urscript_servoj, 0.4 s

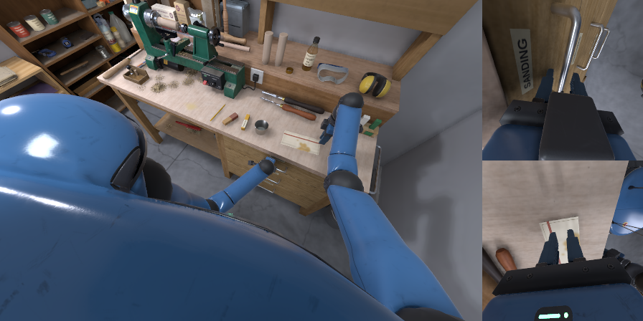R joints -10 48 57 0 -105 -87, 682 -114 264, 0 0 -100, -99 -11 0, 20. L joints -22 3 86 -14 -59 -63, 540 77 61, 53 0 -85, -85 -1 -53, 36. Torso joints 630. Base. Camera 88 30 902, 43 22 -88, 46 -89 0
servoj([-0.1672, 0.8382, 0.9882, 0.0011, -1.8280, -1.5160]) # right
rq_move(200) # right
servoj([-0.3879, 0.0441, 1.4957, -0.2409, -1.0307, -1.1057]) # left
rq_move(158) # left
set_torso([0.630])
set_base([0.000, 0.000, 0.0000])

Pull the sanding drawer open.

servoj([-0.3904, 0.0438, 1.4944, -0.2425, -1.0304, -1.1018]) # left
rq_move(255) # left
